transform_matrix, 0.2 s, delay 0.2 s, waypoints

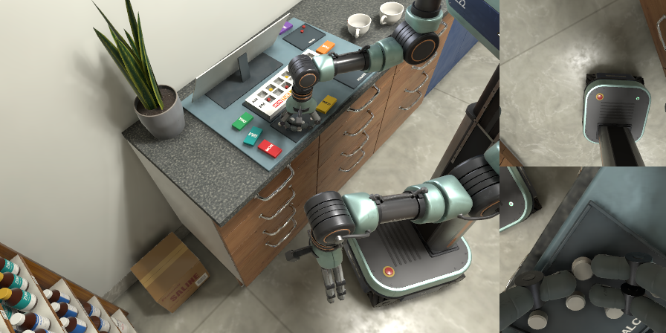R 418 -228 26, 5 -2 -100, 93 -37 6, 9, tips 0 -13 129, 12 14 130, -12 12 130. L 522 242 124, 0 0 -100, 0 -100 0, 126, tips 0 75 145, 12 -74 147, -12 -74 147. Base. Camera 651 485 918, -4 -57 -82, -96 25 -13
right matrix: 0.366 0.929 0.054 0.418 0.931 -0.365 -0.019 -0.228 0.002 0.058 -0.998 0.026; gripper: 0.009; thumb: 0.000 -0.013 0.129; index: 0.012 0.014 0.130; middle: -0.012 0.012 0.130
left matrix: 1.000 0.000 -0.002 0.522 0.000 -1.000 0.001 0.242 -0.002 -0.001 -1.000 0.124; gripper: 0.126; thumb: 0.000 0.075 0.145; index: 0.012 -0.074 0.147; middle: -0.012 -0.074 0.147
base: 0.000 0.000 0.000

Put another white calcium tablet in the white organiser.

right matrix: 0.362 0.930 0.059 0.416 0.932 -0.361 -0.022 -0.238 0.001 0.062 -0.998 0.049; gripper: 0.007; thumb: 0.000 -0.013 0.128; index: 0.012 0.012 0.130; middle: -0.012 0.011 0.129
